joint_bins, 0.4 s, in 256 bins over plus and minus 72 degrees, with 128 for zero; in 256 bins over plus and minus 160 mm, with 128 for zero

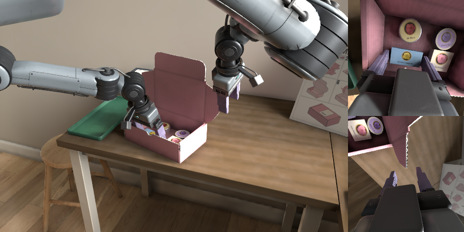R joints 47 38 -62 89 -63 -40 28, 551 -190 892, 34 9 -93, 94 -4 34, 54. L joints 11 8 -44 78 -4 -66 46, 461 45 742, 31 -1 -95, -4 -100 0, 90. Torso joints 677. Base. Camera -210 -527 1289, 72 51 -48, 57 -82 -1

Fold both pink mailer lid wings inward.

128 128 128 128 128 128 128 148 126 129 132 140 125 119 127 243 128 128 128 128
